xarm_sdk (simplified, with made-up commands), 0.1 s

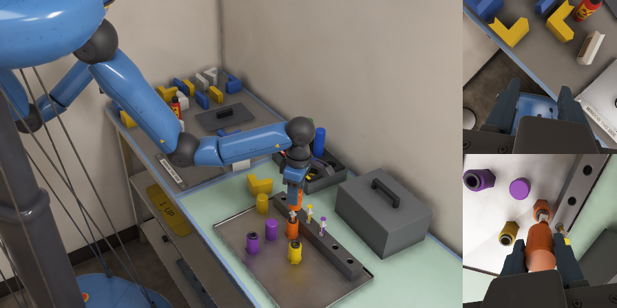R 222 -691 177, 0 0 -100, 100 -3 0, 36. L 457 26 213, 34 0 -94, 0 -100 0, 50. Base. Camera -739 -946 1104, 71 33 -62, 40 -91 -3
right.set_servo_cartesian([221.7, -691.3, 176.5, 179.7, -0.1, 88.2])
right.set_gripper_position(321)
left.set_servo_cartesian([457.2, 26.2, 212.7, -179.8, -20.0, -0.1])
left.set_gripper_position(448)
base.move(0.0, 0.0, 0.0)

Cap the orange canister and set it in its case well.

right.set_servo_cartesian([229.3, -687.0, 171.1, 179.8, -0.1, 95.0])
right.set_gripper_position(236)
left.set_servo_cartesian([456.9, 26.2, 212.8, -179.8, -20.0, -0.1])
base.move(-0.1, 0.1, 0.0)
